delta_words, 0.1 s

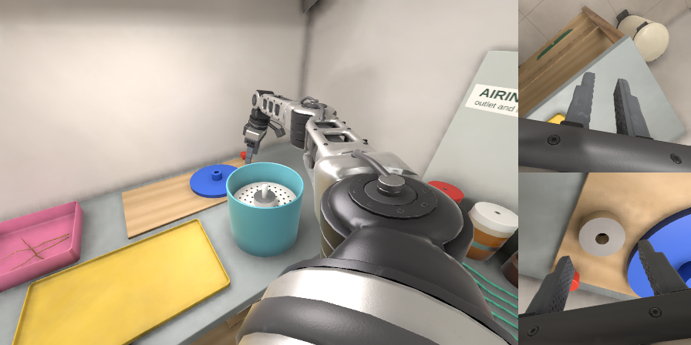R -27 382 695, -20 98 6, -31 0 -95, 68. L -456 224 -153, -23 97 7, -93 -24 28, 22. Base. Head -62 33. Camera 1311, 0 55 84, 100 0 0

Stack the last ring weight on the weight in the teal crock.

R away 1 tipaway 0 L right 0 B500500500
